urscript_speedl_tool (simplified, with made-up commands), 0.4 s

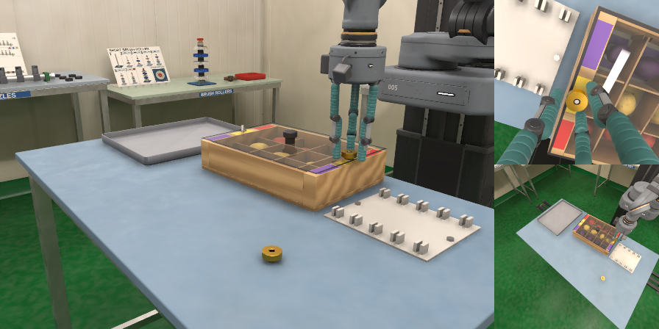R 200 243 810, -1 100 0, -97 0 -24, 39. Base. Camera 336, 0 32 95, 100 0 0

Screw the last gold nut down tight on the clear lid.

speedl(in_tool([0.003, 0.002, -0.042, 0.00, 0.00, -0.03]), a=5)
rq_move(170)
set_base([0.000, 0.000, 0.000])
